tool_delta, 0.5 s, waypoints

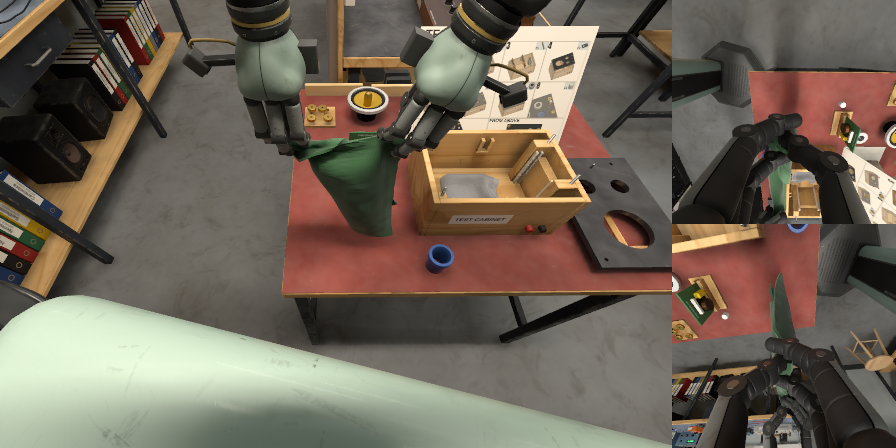R 88 288 320, -35 94 2, -5 0 -100, 0, tips 0 -4 143, 23 -11 141, 0 12 149, -23 -9 142. L -68 294 330, 4 100 0, 6 0 100, 0, tips 0 2 143, 23 10 141, 0 -12 149, -23 6 141. Base. Camera 1403, 0 85 53, 100 0 0

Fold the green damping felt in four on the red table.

R501500500500500500500t500517490i500499499m500480492r500499499 L500499500500500500500t500485491i500500500m500519493r500499500 B500500500
